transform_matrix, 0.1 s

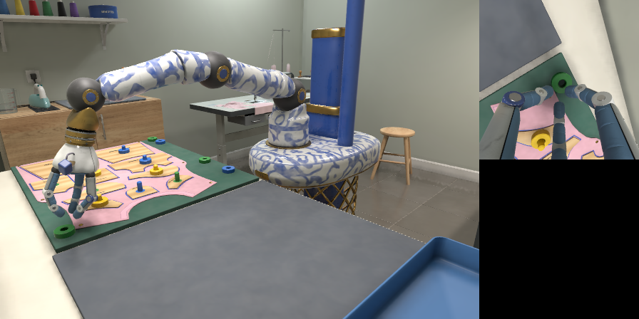R 780 9 64, 29 -1 -96, 50 -85 16, 21, tips 0 -18 146, 16 9 147, -16 9 146. Base. Camera 910 747 386, -61 -73 -32, -76 65 -3
matrix: 0.818 0.497 0.290 0.780 0.521 -0.853 -0.009 0.009 0.243 0.158 -0.957 0.064; gripper: 0.021; thumb: 0.000 -0.018 0.146; index: 0.016 0.009 0.147; middle: -0.016 0.009 0.146
base: 0.000 0.000 0.000

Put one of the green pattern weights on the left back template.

matrix: 0.824 0.490 0.285 0.781 0.513 -0.859 -0.005 0.010 0.242 0.150 -0.959 0.049; gripper: 0.022; thumb: 0.000 -0.019 0.146; index: 0.017 0.009 0.146; middle: -0.016 0.010 0.147
